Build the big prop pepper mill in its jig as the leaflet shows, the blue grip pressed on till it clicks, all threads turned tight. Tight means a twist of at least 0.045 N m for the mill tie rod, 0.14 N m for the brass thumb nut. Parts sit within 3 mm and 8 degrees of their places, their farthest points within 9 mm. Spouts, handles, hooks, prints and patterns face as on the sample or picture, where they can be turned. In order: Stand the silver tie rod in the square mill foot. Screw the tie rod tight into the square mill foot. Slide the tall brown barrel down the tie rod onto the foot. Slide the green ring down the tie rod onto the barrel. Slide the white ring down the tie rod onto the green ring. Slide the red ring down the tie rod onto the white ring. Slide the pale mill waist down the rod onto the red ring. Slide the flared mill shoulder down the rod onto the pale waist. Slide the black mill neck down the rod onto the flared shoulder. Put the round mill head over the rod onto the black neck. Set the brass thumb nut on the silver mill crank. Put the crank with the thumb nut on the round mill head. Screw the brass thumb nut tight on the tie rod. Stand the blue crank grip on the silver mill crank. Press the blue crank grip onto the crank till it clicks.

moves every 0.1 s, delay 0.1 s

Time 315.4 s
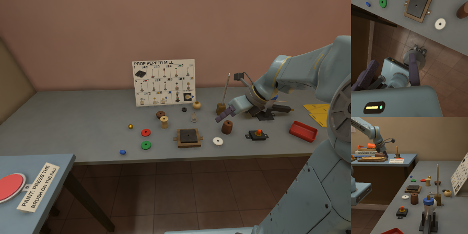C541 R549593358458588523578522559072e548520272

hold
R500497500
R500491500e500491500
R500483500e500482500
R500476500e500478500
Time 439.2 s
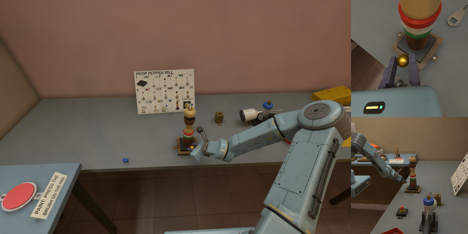C541 R527666385444558559568492572026e608579329

R523511542499496501500
R516512548499497502500
R508512550498497502500
R503512551498496502500
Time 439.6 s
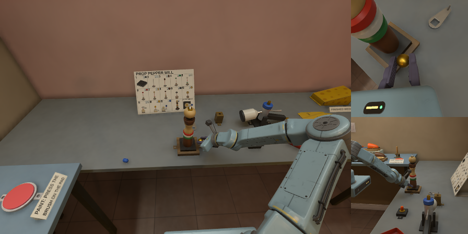C541 R536670404440558555565495576026e613592332

R498512549498496502500
R494512545498497503500
R494509534499498502500
R495506521499499501500
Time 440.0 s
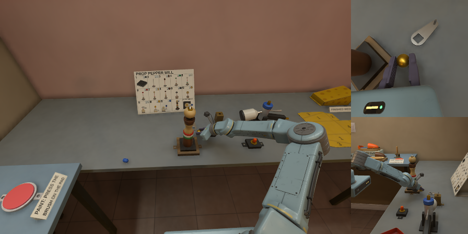C541 R536676424435558549560500580026e607606340

R497502509
hold
hold
hold
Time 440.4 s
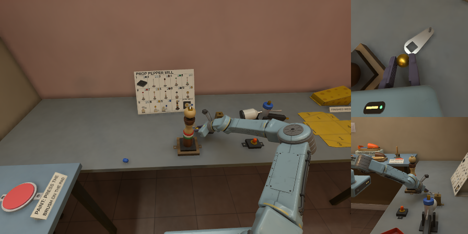C541 R535677427434558549560500580026e605608342

hold
R496499510
R491500519
R488502522
R491504519e487514510
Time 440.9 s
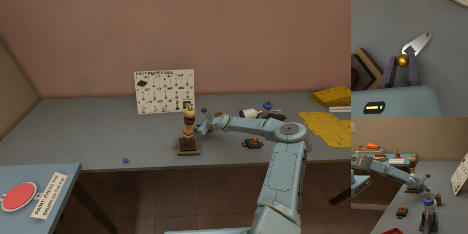C541 R532677432434558549560500580026e600610346

R495507512e493515506
R498509504501500500516e498510502
hold
R500502500
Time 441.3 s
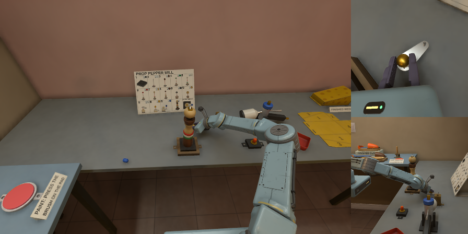C541 R530680437435557549560500580033e598614348

hold
hold
hold
R501500501
R502498501
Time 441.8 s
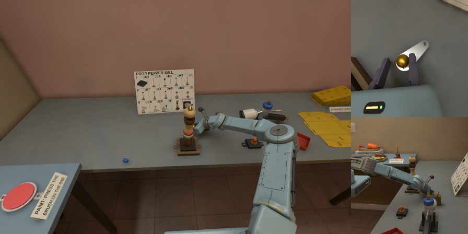C541 R530680437435557549560500580042e598614348

R505490498
R508482496500500500480
R509480499
R506483506500499500500
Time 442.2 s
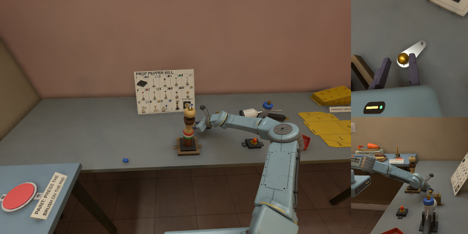C541 R533674436435557549560500580032e600610346

R504487512500494500500
R502490515500489500500
R501493517499486500500
R499494517500485500500
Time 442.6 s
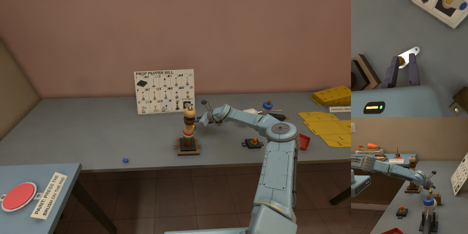C541 R535670442428558539548500588022e595613349

R499499513500487500500
R499504509500490500500
R499507507500494500500
R498508506
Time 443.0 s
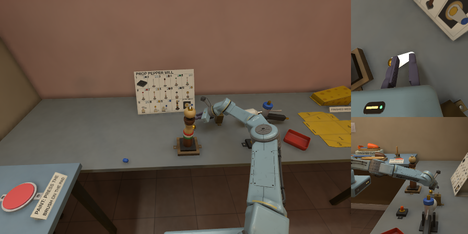C541 R535671447423558528534500594022e585620355

R498506504
hold
hold
hold
hold
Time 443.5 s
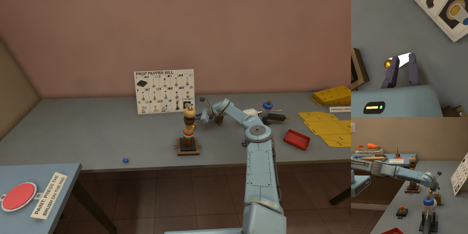C541 R534673448423558528534500594022e584622355

R498506501
R494512503
R491517503
R491517503
R493514501
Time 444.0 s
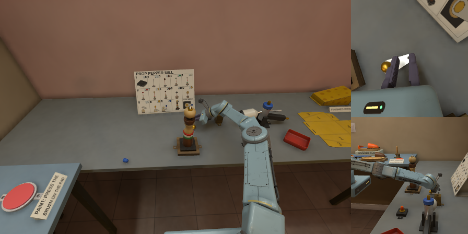C541 R531678449423558528534500594022e580627357

R494510499500500500478
R496506498
R498502498
hold
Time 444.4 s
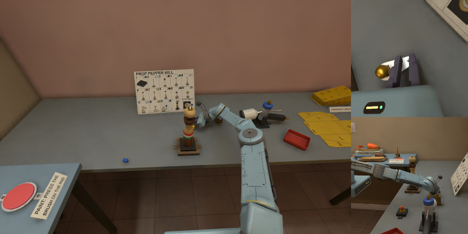C541 R529682448423558528534500594005e579628357

hold
hold
R501492499
R502483497
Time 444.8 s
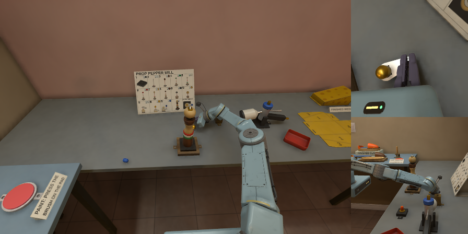C541 R529682448423558528534500594004e580627357

R505477492500505500500e526479491
R509475488500510500500
R512474484500511501500
R511476482499511501500
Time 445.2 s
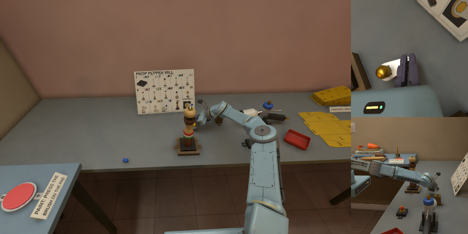C541 R532671445426558536543499590004e593615351

R511477482499512500500
R512476483500512500500
R512475483500512500500
R512476483500512500500
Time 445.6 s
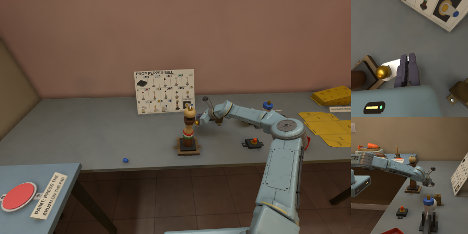C541 R537661437433557548558500581004e602599342

R511476483500512500500
R511476483500512500500
R512475483500512500500
R511475484499512500500
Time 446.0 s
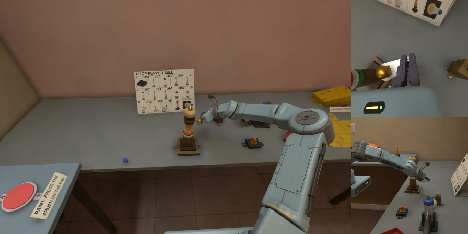C541 R541650430443557559572500569004e604581334

R510474484500512500500
R509474483500512500500
R509474483500512500500
R509474484500512500500
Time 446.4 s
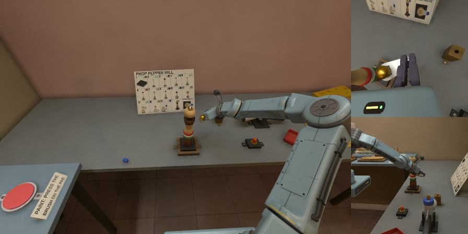C541 R546639422455557568583500555004e599564325

R508474484500512500500
R507474484500512500500
R505473483500512500500
R504473482500512500500
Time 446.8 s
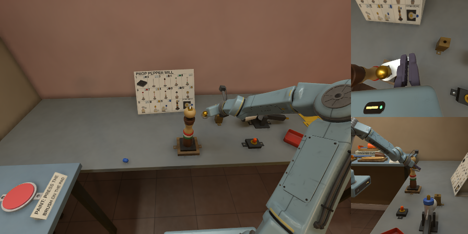C541 R549628415467557575592500540004e591548315

R502473482500513500500
R500473482500513500500e461466475
R497474482500512500500e459470475
R495475481500512500500e457473474
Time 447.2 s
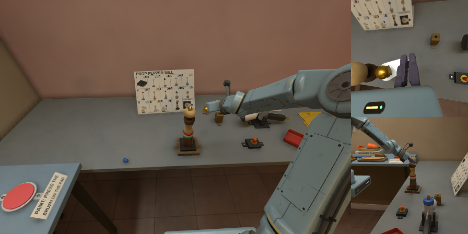C541 R549616408482558580598500522004e575534304

R492477481500512500500e455477474
R488479481501512500500e454480475
R485482480501512501500e458484476
R484486480500511501500e465488478
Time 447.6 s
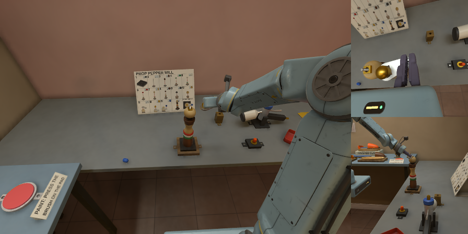C541 R545607399496557582600500505004e557525293

R483490481500511500500
R480493482500511500500
R479496483500512501500
R479499483500511501500
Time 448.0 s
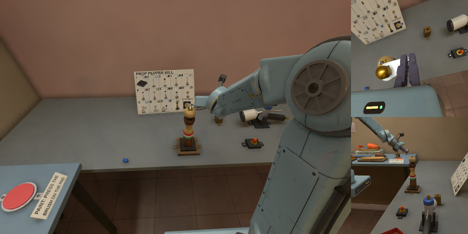C541 R537603391510557581599500488004e546522286

R483502488500508500500
R488502494500505500500
R494502498
hold
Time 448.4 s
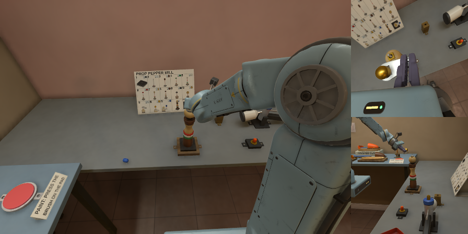C541 R531604387518557580598500478004e543522286

hold
hold
hold
R501500510
R503501519500499500500
